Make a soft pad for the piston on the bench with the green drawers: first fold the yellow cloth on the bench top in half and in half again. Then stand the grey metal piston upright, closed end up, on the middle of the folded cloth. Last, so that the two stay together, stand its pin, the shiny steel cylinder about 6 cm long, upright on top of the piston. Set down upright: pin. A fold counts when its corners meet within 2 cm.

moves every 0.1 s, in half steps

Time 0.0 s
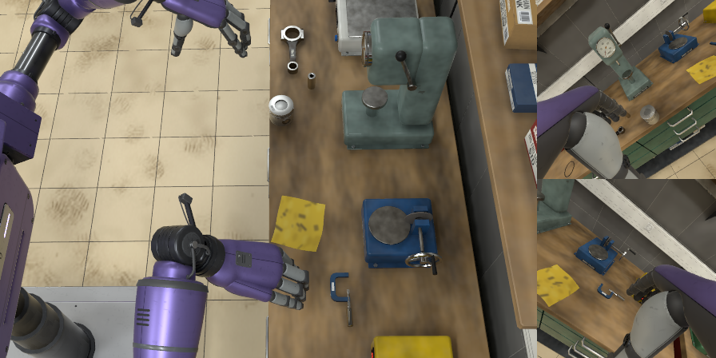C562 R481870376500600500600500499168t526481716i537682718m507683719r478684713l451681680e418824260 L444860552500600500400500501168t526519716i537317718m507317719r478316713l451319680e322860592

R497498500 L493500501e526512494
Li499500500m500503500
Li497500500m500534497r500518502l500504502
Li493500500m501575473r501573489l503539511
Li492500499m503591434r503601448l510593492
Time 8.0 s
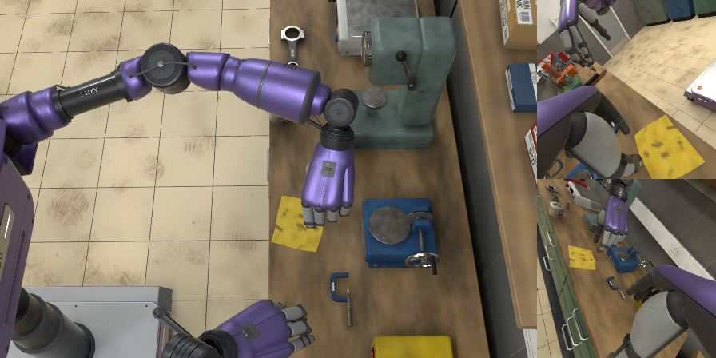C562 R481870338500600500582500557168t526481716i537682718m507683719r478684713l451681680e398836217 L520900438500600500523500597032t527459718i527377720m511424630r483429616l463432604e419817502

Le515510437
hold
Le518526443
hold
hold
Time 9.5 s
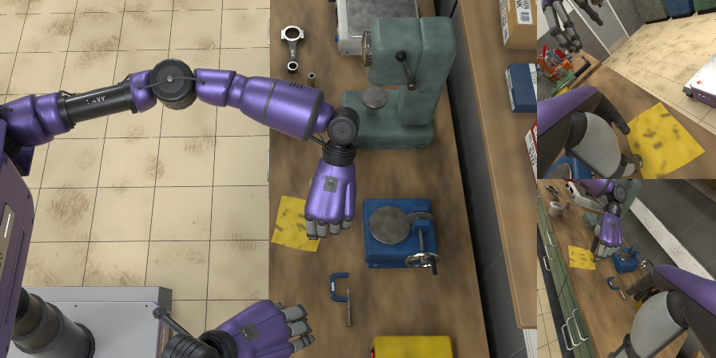C562 R481870338501600500582500557168t526481716i537682718m507683719r478684713l451681680e398836217 L522920437499600500523500597032t527459718i527377720m511424630r483429616l463432604e422830499

Le512544456
Re508506509 L493496498
hold
hold
Lt500496500i500503500
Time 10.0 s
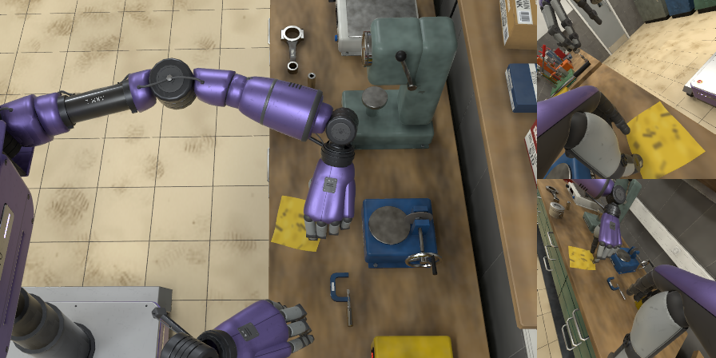C562 R480869338501600500582499557168t526481716i537682718m507683719r478684713l451681680e398836216 L522920436500600500523500597032t527458718i527377720m511424630r483429616l463432604e422831500

L496504501t500495499i500504499
L494504502t500497500i500502500
L493504501t500496499i500504499e513550450
L493506501t500491498i500510498m500500495r500499495l501499496
L494512502t499500500i499501500m500499500r499500500l501500500
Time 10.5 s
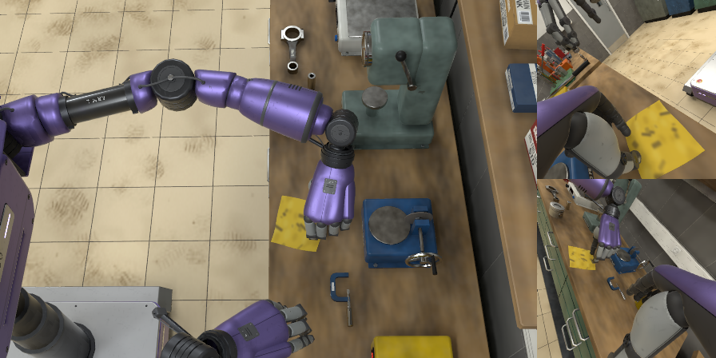C562 R481869338501600500582500557168t526481716i537682718m507683719r478684713l451681680e398836216 L522922437500600500523500597018t527449716i527385718m511424627r483429613l463431602e422833501

L496510501t499504501i499498501m500500502r500500501
L494506500l500501502e512544446
L493506501r500500501e511548448
L493510504
L493498501
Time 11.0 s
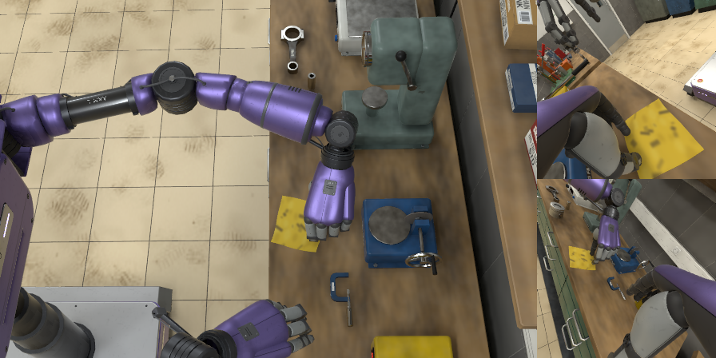C562 R480869338501600500582500557168t526481716i537682718m507683719r478684713l451681680e398836216 L522923436500600499523501597026t526454718i526381720m511424630r483430616l463432604e422837501

L493498501i500501500
hold
L494498502
hold
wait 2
R497496500 L494502502i499502500
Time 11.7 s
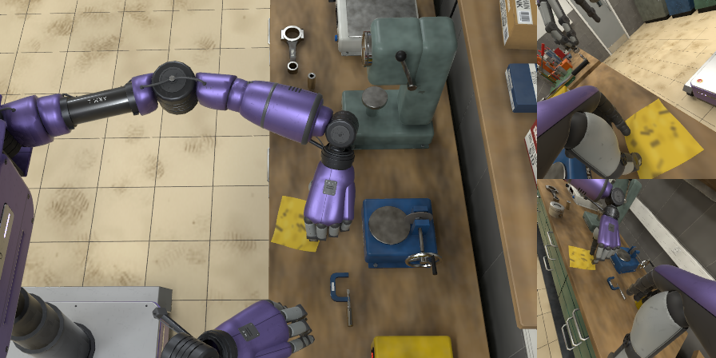C562 R481870338501600500582500557168t526481716i537682718m507683719r478684713l451681680e398836216 L522923436500600500523500597026t526455718i527381720m511424630r483430616l463432604e422837502

L494504502
hold
Li500501499
hold
hold
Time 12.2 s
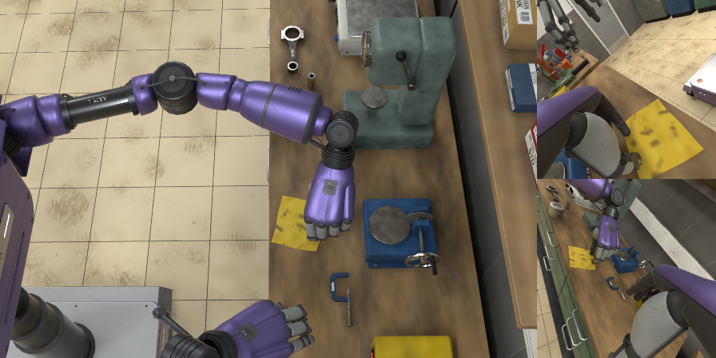C562 R481869338501600500582500557168t526481716i537682718m507683719r478684713l451681680e398836216 L522923437500600500523500597024t526454718i526383719m511424630r483430616l463432604e422837502

hold
Lt501501500
L494504502
L494506502i500499501
hold
Li499499501
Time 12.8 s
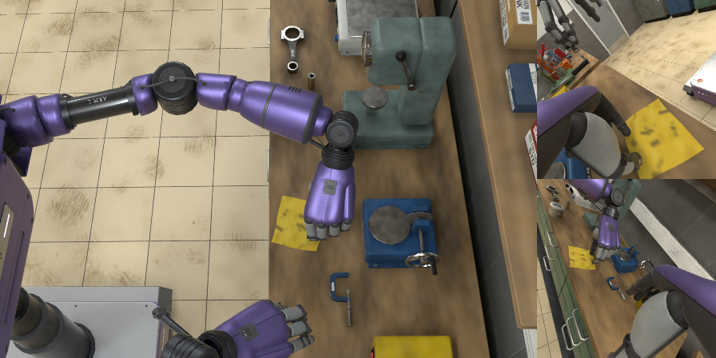C562 R481869338501600500582500557168t526481716i537682718m507683719r478684713l451681680e398836216 L522923437500600499523501597025t527454718i527383719m511424630r483430616l463432604e422837501

L493508501t500501500
hold
Li499498500
hold
Lt500496500i500503500
hold
Lt500495500i500504500
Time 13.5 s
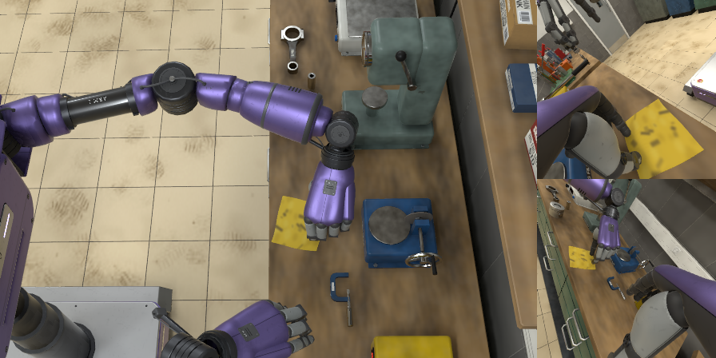C562 R480869338501600500582500557168t526481716i537682718m507683719r478684713l451681680e398836216 L522923436500600499523501597022t527452718i526384719m511424630r483430616l463432604e422837501

Lt500496500i500505500
Lt500496500
Lt500496500i500505500
Lt499496500i500505500
Lt499496500i500505500
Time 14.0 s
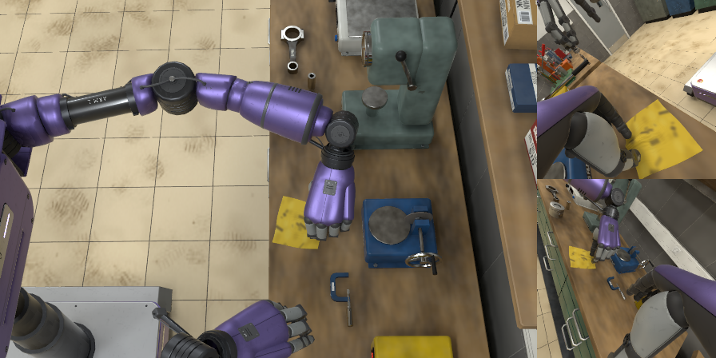C562 R480869338501600500582500557168t526481716i537682718m507683719r478684713l451681680e398836216 L522923436500600499523501597013t526447718i527391719m511424630r483430616l463432604e422837501

Lt500495500i501505500
Lt500495500i501505500
Lt500495500i500505500
Lt500495500i500505500
Lt500495500i500505500
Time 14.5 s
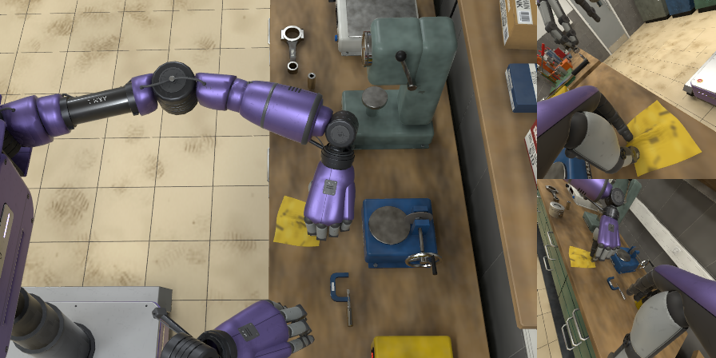C562 R480869338501600500582500557168t526481716i537682718m507683719r478684713l451681680e398836216 L522923436500600500523500597003t526441718i528399720m511424630r483430616l463432604e422837501

Lt500494499i501505500
Lt500494499i501505500
Lt500495500i501504500
Lt500497500i500504500
Lt500496500i500504500
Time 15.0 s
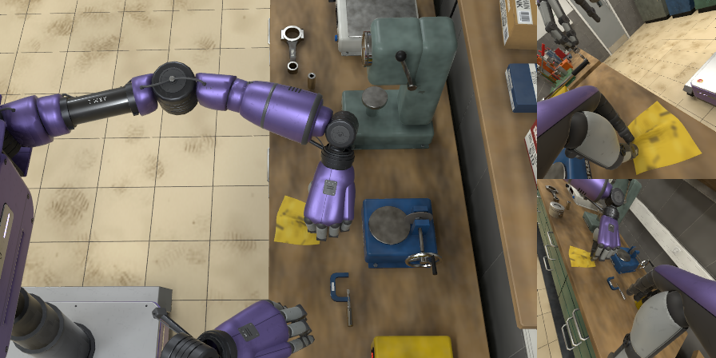C562 R480869338501600500582500557168t526481716i537682718m507683719r478684713l451681680e398836216 L522923436500600499523501597000t526434718i529406719m511424630r483430616l463432604e422837501

Lt500495500i500504500
Li500499500
Lt500496499i500503499
Lt500492498i501508498m500500497r500500497l501499497
Lt501489497i502512497m500501494r500500495l501499495
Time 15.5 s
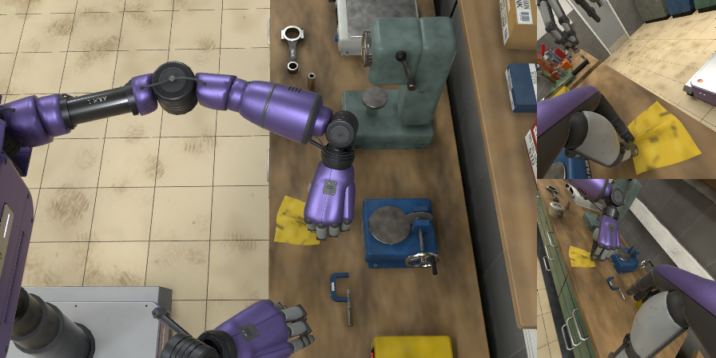C562 R480869338501600500582500557168t526481716i537682718m507683719r478684713l451681680e398836216 L522923436500600499523501597000t526433719i529407720m511424629r483430615l463432603e422837501

Lr500500495l502499495
Lt501488496i502512496m500500494r500500495l501499496
Lt501487496m500500494r500499495l501499496
Lm500500494r500499495l500499496
Lm500500495r500499495l500499496
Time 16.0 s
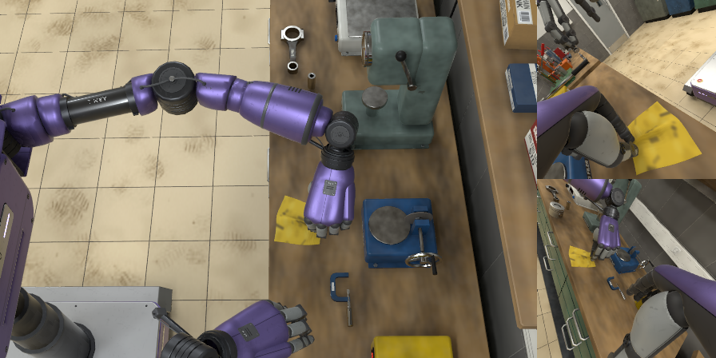C562 R480869338501600500582500557168t526481716i537682718m507683719r478684713l451681680e398836216 L522923436500600500523500597000t526434719i529408720m511425618r483429605l463429595e422837501

Lm500500495r499499495l500499496
L494498502500500497500m500500495r499499495l500499496
L493490504498498491500m500499496r500499496l500499497
L491478505497498484500m500498497r500498497l500498498
L487464506495500478500m500498498
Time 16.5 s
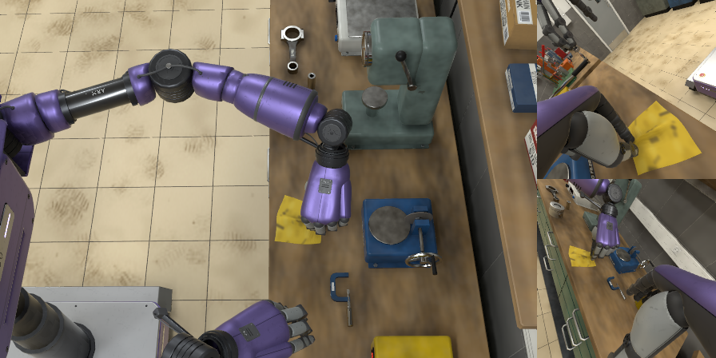C562 R481869338500600500582500557168t526481716i537682718m507683719r478684713l451681680e398836216 L522921437508600500523499597000t526434719i529408720m511423611r483427599l462427590e419835510

L484452503492500475500m500498498r499497499
L483452504491500474500r499497499e475488560
Re509510511 L484454506489500475500e472494557
L480454507488502473500e468500561
L472464508488502471500
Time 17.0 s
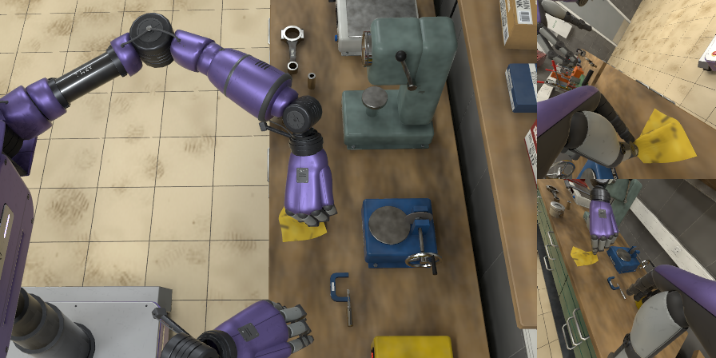C562 R480870338500600500582500557168t526481716i537682718m507683719r478684713l451681680e398836216 L519911437530595495522498598000t526434719i529408720m511421610r482425598l461426589e407826534

L478456505489502468500
L475452508490502469500
L474454506490502469500
L475464505490502469500e465520548
Re509508511 L477466507490504469500e466522544
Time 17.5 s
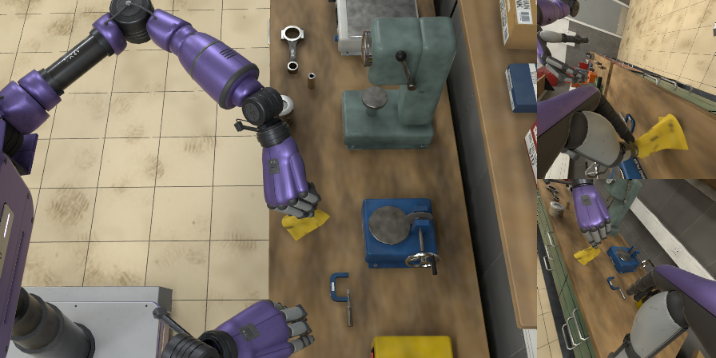C562 R481870338500600500582500557168t526481716i537682718m507683719r478684713l451681680e398835216 L515900438558581489521498598000t526434719i529408720m511421610r482425598l461426589e391825555

L477458507489504468500e467524538
L473468512491504471500
L487464519491504468500
L499472551492506475500
L514482585495508481500e473576530
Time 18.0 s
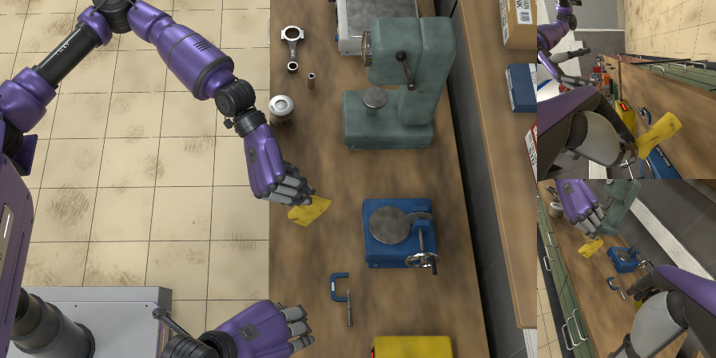C562 R480869338500600500582500557168t526481716i537683718m507683719r478684713l451681680e398836217 L513889443579559482523499597000t526434719i529408720m511421610r482425598l461426589e376830569

Re509508511 L531492605495508488500e480574520
L533506598499508493500e494562508
L521518550511504491500
L496550498525500492500
L491550461533496490500
